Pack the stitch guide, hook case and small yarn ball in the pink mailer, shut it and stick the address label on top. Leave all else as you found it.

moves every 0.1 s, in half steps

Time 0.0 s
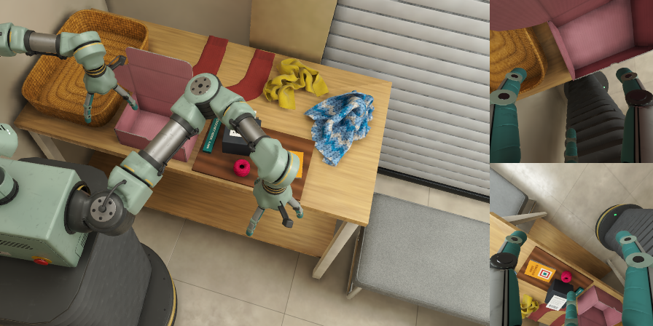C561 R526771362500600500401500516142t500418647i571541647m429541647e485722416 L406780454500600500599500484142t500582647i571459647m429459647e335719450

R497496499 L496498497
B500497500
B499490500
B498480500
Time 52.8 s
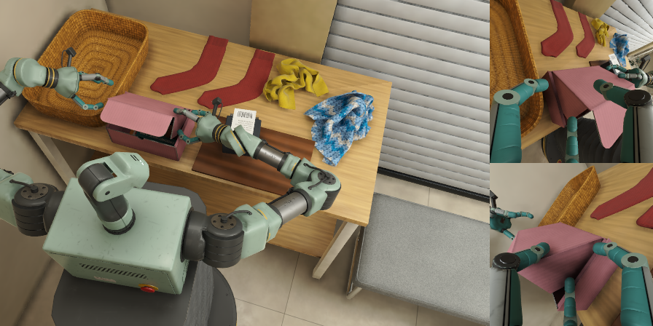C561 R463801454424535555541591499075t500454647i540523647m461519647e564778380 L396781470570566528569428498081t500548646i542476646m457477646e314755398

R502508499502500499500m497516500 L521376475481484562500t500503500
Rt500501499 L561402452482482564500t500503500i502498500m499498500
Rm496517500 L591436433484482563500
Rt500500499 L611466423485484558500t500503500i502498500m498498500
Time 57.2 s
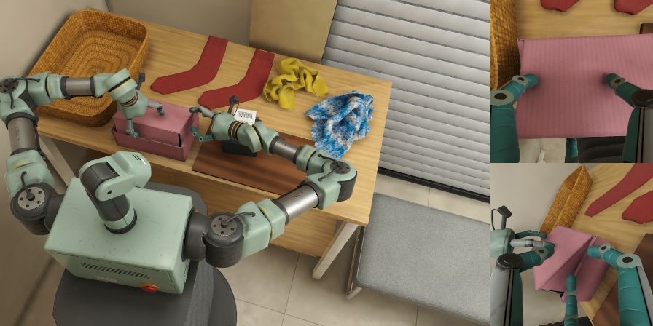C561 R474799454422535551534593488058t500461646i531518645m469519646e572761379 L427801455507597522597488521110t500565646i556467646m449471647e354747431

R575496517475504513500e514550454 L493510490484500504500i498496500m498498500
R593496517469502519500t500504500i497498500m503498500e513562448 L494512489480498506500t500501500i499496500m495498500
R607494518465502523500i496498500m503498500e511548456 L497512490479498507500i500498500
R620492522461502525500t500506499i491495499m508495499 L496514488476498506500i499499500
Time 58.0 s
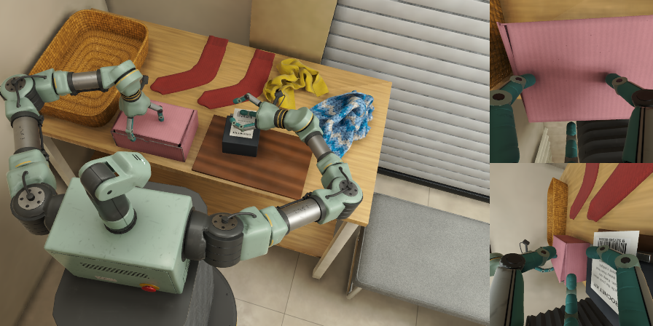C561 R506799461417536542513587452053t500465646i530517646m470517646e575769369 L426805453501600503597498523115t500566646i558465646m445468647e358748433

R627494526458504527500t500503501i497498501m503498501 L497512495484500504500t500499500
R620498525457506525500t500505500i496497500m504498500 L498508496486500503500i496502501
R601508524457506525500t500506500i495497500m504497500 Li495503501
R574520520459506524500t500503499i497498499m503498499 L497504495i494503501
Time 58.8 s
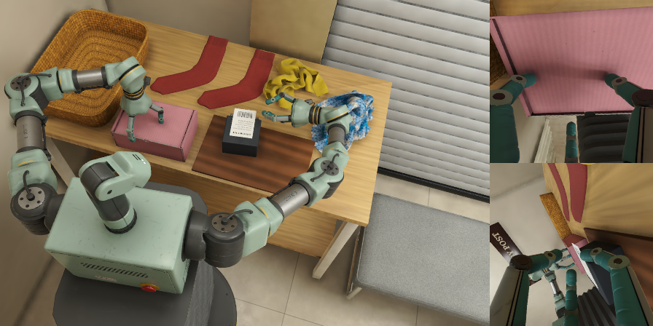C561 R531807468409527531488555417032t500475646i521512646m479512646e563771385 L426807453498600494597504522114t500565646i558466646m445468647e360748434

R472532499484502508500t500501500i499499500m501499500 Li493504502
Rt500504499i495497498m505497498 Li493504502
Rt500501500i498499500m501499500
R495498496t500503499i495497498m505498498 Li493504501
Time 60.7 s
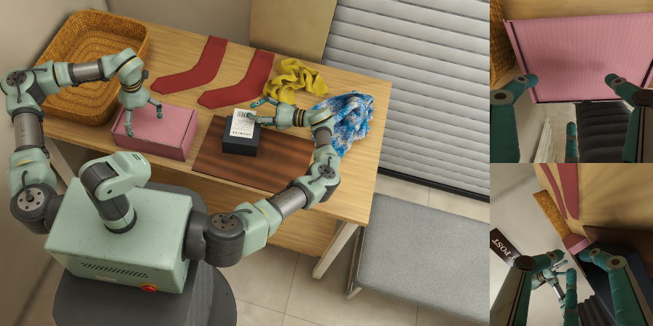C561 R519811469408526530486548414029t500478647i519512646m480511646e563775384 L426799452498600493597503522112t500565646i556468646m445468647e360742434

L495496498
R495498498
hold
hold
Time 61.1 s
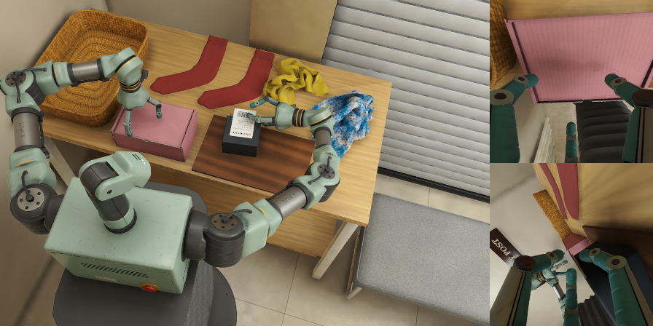C561 R519811469408526530486548414029t500478647i519512646m480511646e563775384 L426799452498600493597503522112t500565646i556468646m445468647e360742434

hold
Rt500506499i496497500m504498500
hold
Rt500505500
Rt500504500i496498500m504498500
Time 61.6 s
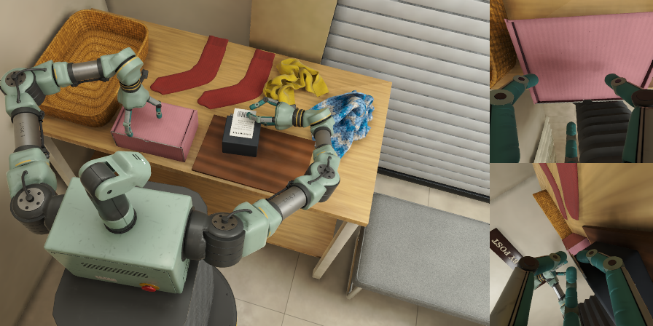C561 R519811469408526530486548414020t500483646i516509646m484510646e563775384 L426799453498600493597503522112t500565646i556468646m445468647e360742434

Rt500504500i496498500m504498500
Rt500505500i496498500m504498500
Rt500504500i496497500m504498500
Rt500504500i496497500m504497500
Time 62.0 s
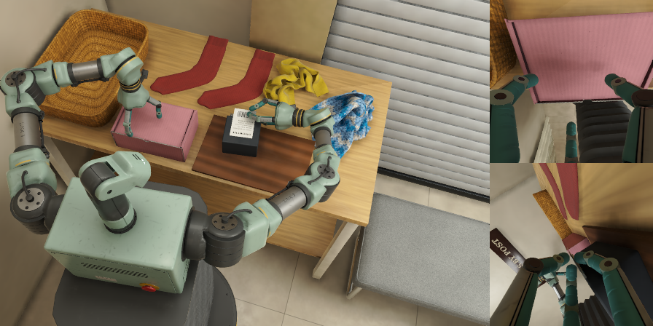C561 R519811469408526530486548414011t500488646i512507647m488508646e563775384 L426799453498600493597503522112t500565646i556468646m445468647e360742434

Rt500505500i496497500m504497500
Ri495498500m504497500
Rt500505500i495498500m504498500
Rt500505500i495497500m504498500
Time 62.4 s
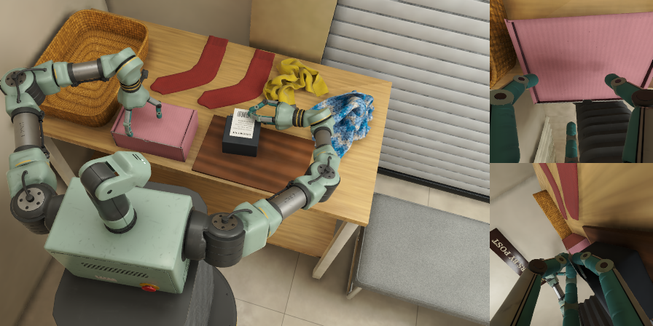C561 R519811469408526530486548414002t500492647i509505648m492505647e563775384 L426799453498600493597503522112t500565646i556468646m445468647e360742434

Ri499499499m505497500
Rt500504497i494496496m504498497
Rt500508495i489493493m509495494
R495496496t500508495i487493493m509494493
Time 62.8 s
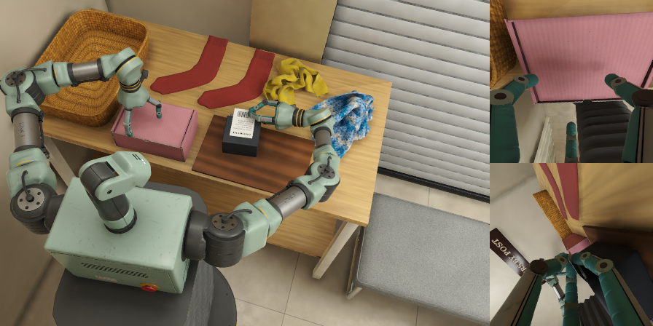C561 R519811469408526530486548414000t500493647i508504647m494504646e563775384 L426799453498600493597503522112t500565646i556468646m445468647e360742434

R496492497m509495494 Lt500498500i499501500
R497482499 L495496496499504498500t500494501i494503501m504503501
R498464501 L493492495499508498500t500495500i496502500m502502499
R497440506 L490490494498510496500i497502500m503502499
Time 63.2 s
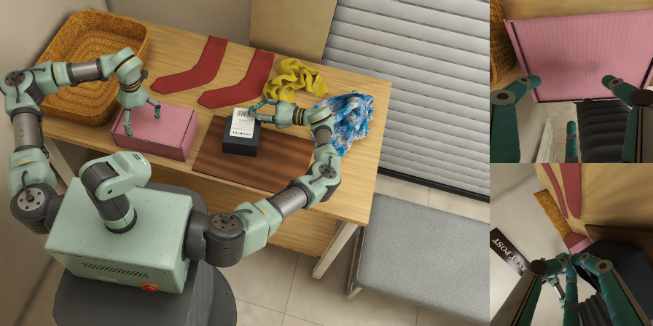C561 R519809469408526530486548414000t500494647i507505647m494504646e563775384 L425798452499600493598503520104t500560647i552470647m447470647e359742434

R492422511t500508496i489493493 L490488494498512496500t500498500i497502500m503501499
R468412508504502498500 L490488494498512496500m504502500
R439418501505502497500 L489488492498512496500t500498500i496502500m505503500
R408430492509504495500e519478485 L489488492500512496500t500497500i496502500
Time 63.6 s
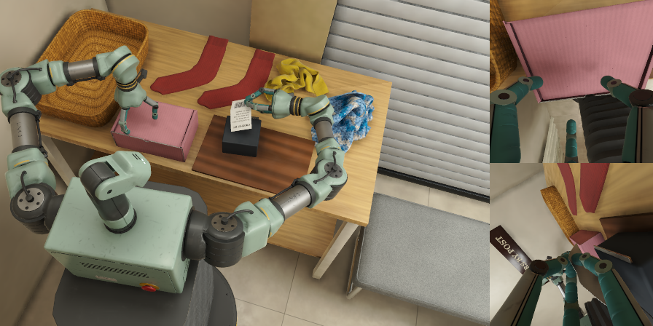C561 R514796471409527531486550415000t500494647i507505647m494504646e566769383 L424797451500600491599501514097t500558647i549472647m451472646e357741433

R385444484511504494500e514486488 L489488492500512496500t500496500i496502500m505503500
R374454481513504495500e508490494 L489488492500512496500i496502500m504502500
R368460477513504495500e501492502 L490488494498512496500t500493500i496503500m505503500
R366466478513506495500e492498511 L490488494498512496500t500497500i496503500m504502500
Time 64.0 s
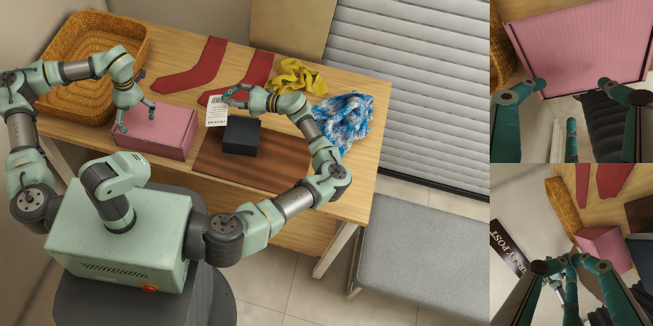C561 R494789468410527535486556418000t500494647i507505647m494504646e568767381 L422795451502600491600499507086t500552647i544474647m456475646e355740432

R365470476515506494500e486494521 L490488494498512496500t500493500i496503500m504503500
R363478477517506493500 L491488491498512496500i496502500m504502500
R363486477517506493500 L491488491498512496500i496502500m504502500
R362494478519508492500 L489488492498512496500t500495500i496502500m504502500
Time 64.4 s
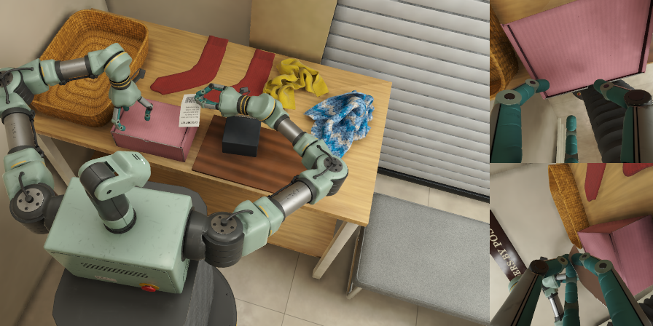C561 R473787466413528540485563424000t500494647i507505647m494504646e566765384 L421794450503599490600497500076t500547647i540477647m461477646e354739431

R364500479519508492500 L490488494498512496500t500495500i496502500m504502500
R371500478519506492500 L492488493498512496500t500495500i496502500m504502500
R381500477517506493500 L492488493499512498500t500495500i496502500m504502500
R401500480515504494500e422376584 L492490493499512498500t500495500i496503500m504503500
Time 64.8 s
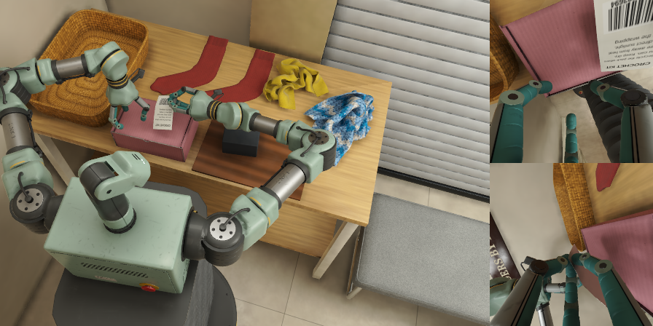C561 R452787463415527546485571431000t500494647i507505647m494504646e559753396 L420792449504599489600496494066t500541647i536479647m465479646e352738431

R424502484512504493500e425402567 L492488493499510498500t500495500i495503500m504503500e499496498
R450504490509504495500e444446543 L492488493498512496500t500495500i495503500m504503500e494504497
Re466474525 L494488492498512496500t500495500i495503500m504502500e494500497
L493488490498512496500t500495500i495503500m504502500e488500495
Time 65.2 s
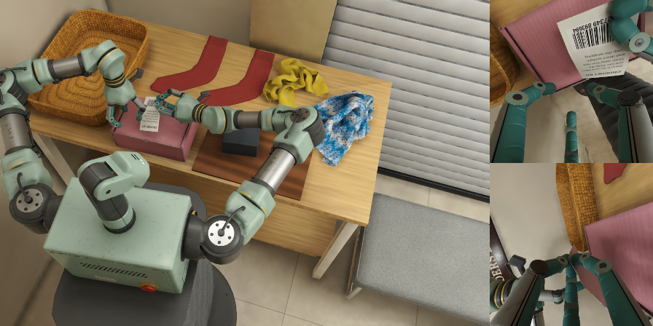C561 R444788462417527548486574435000t500494647i507505647m494504646e549739405 L418791448505599487599494487054t500535647i530483647m469482646e351738430

R498498496 L493488490498512496500t500495500i495503500m504502500
L492488493498512496500t500495500i495503500m504502500
L492488493498512496500t500495500i496502500m504502500
L492488493500512496500t500495500i496502500m504502500
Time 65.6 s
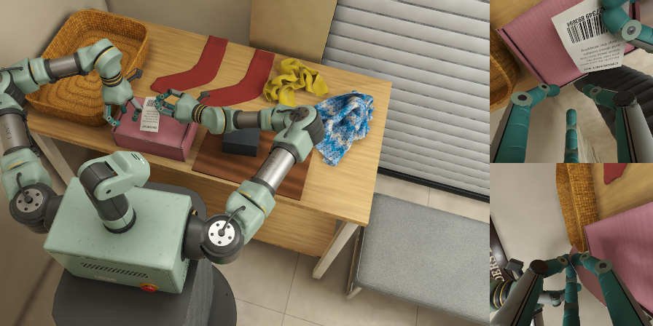C561 R444788462417527548486574435000t500494647i507505647m494504646e548738405 L417789447506599486598492481042t500529647i525486647m474485646e349737429

L492488493498510496500m504502500
L494490494499508498500i497501499m502501499
Lt500495498i492504497m507504498
Lt500498499i497502499m502501499
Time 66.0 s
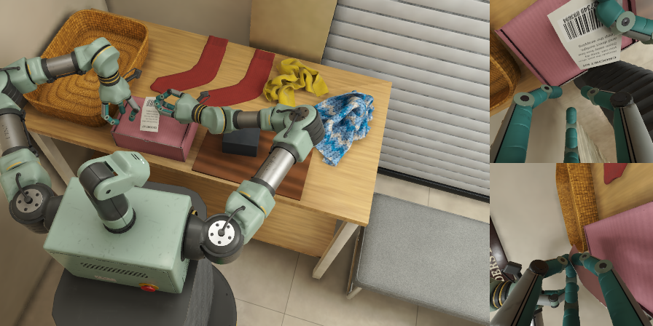C561 R443788462417527548486574435000t500494647i507505647m494504646e548738405 L416788447506599485597490477035t500525646i521487646m477487646e348736429

Lt500495498i495503498m505503498
Lt500502501i503498501m499499501
hold
Li504498502
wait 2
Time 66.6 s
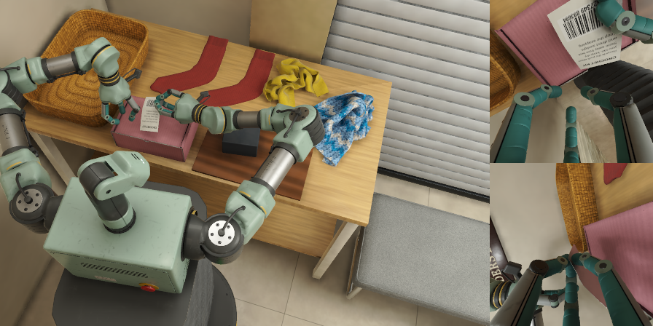C561 R444788462417527548486574435000t500494647i507505647m494504646e548739405 L416788447506599485597490477034t500525646i522487647m478487646e348736429

R503498496 L503496496
hold
hold
hold
L501498497
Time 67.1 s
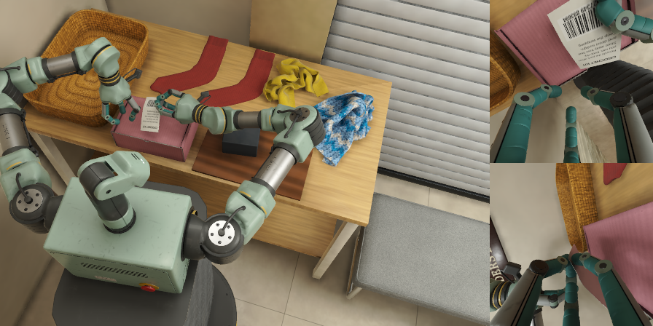C561 R444788462417527548486574435000t500494647i507505647m494504646e548739405 L417788447506599485597490477034t500525646i522487647m478487646e348736429

R500510496
R501524497 L504500498
R502538499 L517506493
R504544503 L537512489
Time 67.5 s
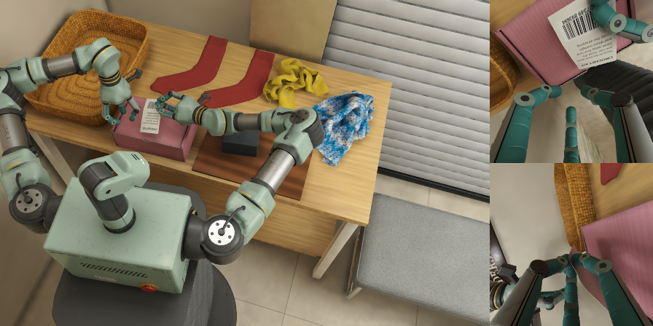C561 R444791462417527548486574435000t500494647i507505647m494504646e548742405 L417788447506599485597490477034t500525646i522487647m478487646e348737429

R503542505 L557520483
R504538507i489494494 L571526480
R505532509 L577532479
R504528507t500506497i491496495m507496496 L575540479
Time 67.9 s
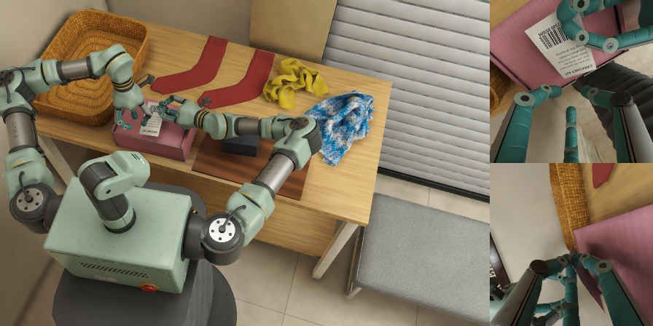C561 R445798463417527548486574434000t500494647i507505647m494504646e549750404 L427792444506599485597491477034t500525646i522487647m478487646e356740433

R500516504t500502499i497498499m502499499 L559552482
R497504499t500499500i501500500m499500500 L541562487
R495494498t500498500i502501500m498501500 L520564491
R494490497t500500499i500500499m500500499 L509556495
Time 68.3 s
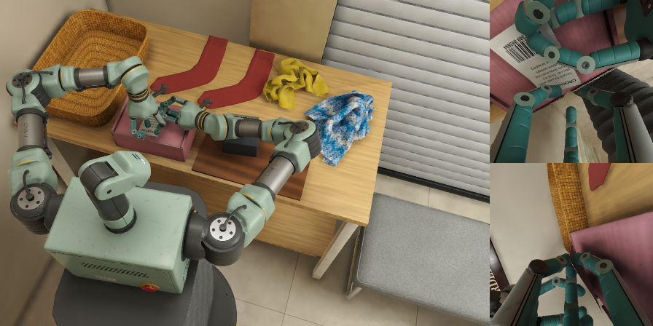C561 R445801464417527548486574435001t500493647i508505648m492504646e549753404 L435800442506599485597491477034t500525646i522487647m478487646e363746435

R494488494t500499500i501501500m499501500 L501546497
R494488494t500494500i505503500m495503500 L501534497
Rt500491500i508504499m494504500 L499520498
Ri508503498
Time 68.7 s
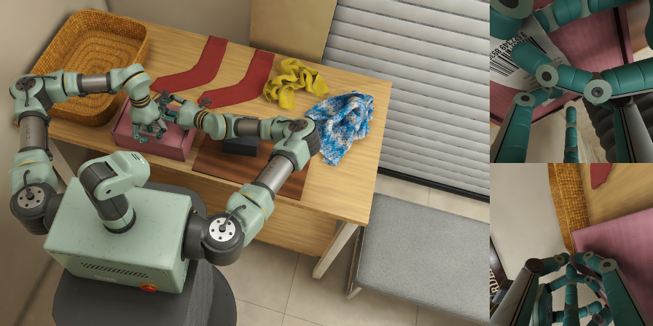C561 R444799464417527548486574435011t500487647i512509647m489506646e548752405 L435807442506599486597490477033t500525646i520488645m478487646e363749435

L499510494
Ri504500499m498501501 Li503498502
Ri502499500 Li505497503
Ri500498500 Li507496504
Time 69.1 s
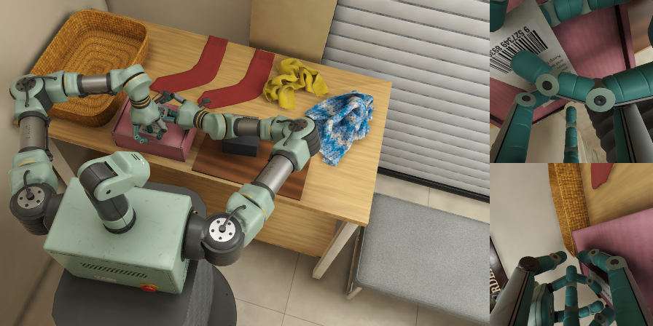C561 R444799464417527548486574435020t500483647i518511646m486509647e548752405 L435808442506599486597491477031t500525646i518490644m478487646e363750435

Li508495504
R500496500i498497500 Li509495505
R504496507 Li509494505
R507494517i498497500 Li510494505
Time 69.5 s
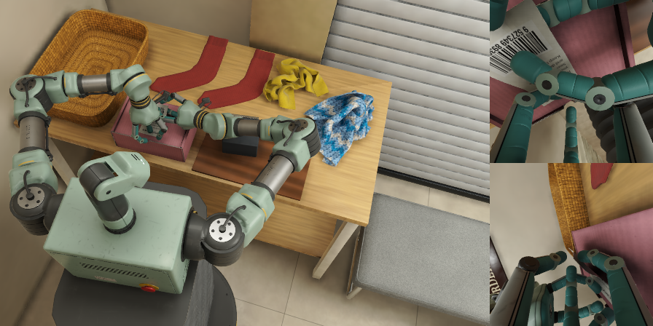C561 R444799464417527548486574434020t500483647i517510646m485509647e548752405 L435808442506599486597491477031t500525646i519490644m478487646e363750435

R514490531 Li511493505
R526484536i499494500 Li511493505
R552476529i499493499 Li512492505
R577466513i500489499 Li510491505
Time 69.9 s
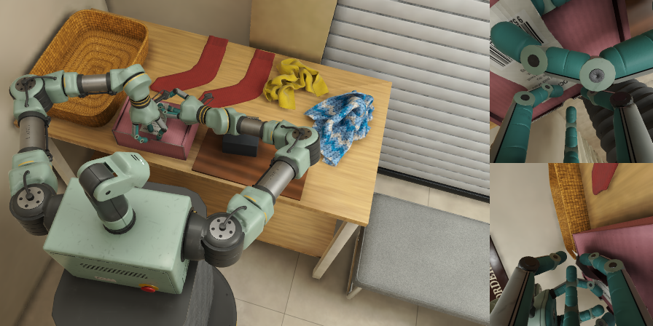C561 R447798469416527548486574434020t500483647i513516647m485509647e551760401 L435807442506599487597490476033t500525646i522490645m478487646e363749435

R598458493i501488498
R598460475i501495499 L498504496i510491505
R581464473i500501500 L498486496i510491505
R558472476i500503501 L497470504499500498500i511491505
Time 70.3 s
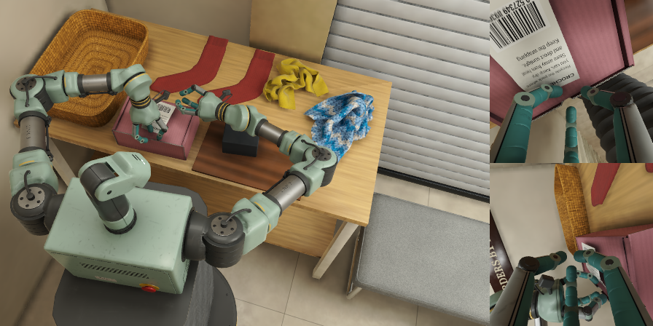C561 R461793468417527549486574435017t500483647i514505646m485509647e561765390 L436807442506599486597491476034t500525646i522488646m478487646e363749435

R531482486i500503501 L501462524505500497500i510491504
R513490491 L506462549511500494500i504496501
L512472569515500494500i494504497
L514486578519500492500i492507496
